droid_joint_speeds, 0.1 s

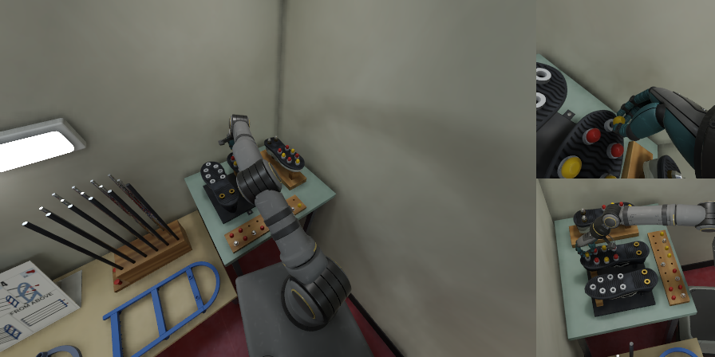R joints -22 54 -34 54 40 43 -19, 694 76 953, 0 0 -100, 99 13 0, 10, tips 13 28 104, 20 52 105, 5 50 106. Torso joints 520. Base. Camera 15 134 1490, 63 -21 -75, -32 -95 0

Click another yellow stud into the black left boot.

[0.01, 0.03, 0.04, 0.06, 0.02, -0.09, -0.04, 1.00, 0.000, 0.000, 0.000, 0.000, 0.000, 0.000, 0.000, 0.000, 0.000, 0.000, 0.000, 0.000, 0.00]
